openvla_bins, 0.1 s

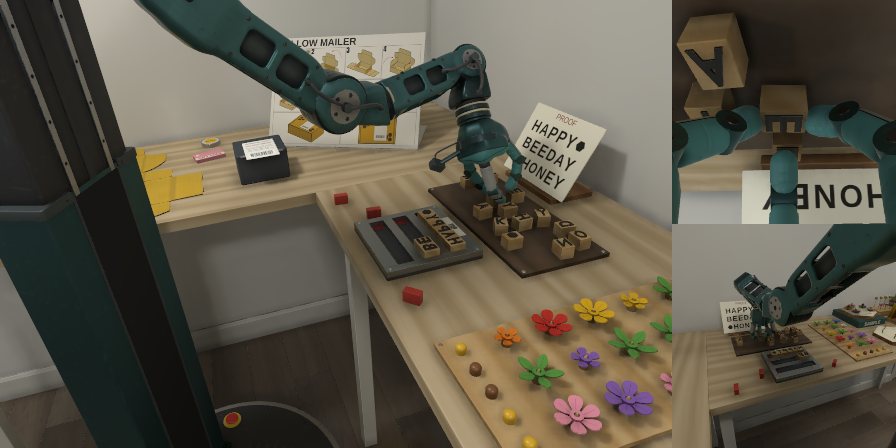R 316 -66 929, 47 72 51, 25 -66 71, 27, tips 0 -24 152, 20 12 152, -17 10 150. Base. Camera 1317, -9 -87 -49

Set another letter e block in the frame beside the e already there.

127 122 125 127 120 121 22 128 128 128 128 128 128 128 128 128 128 128 128
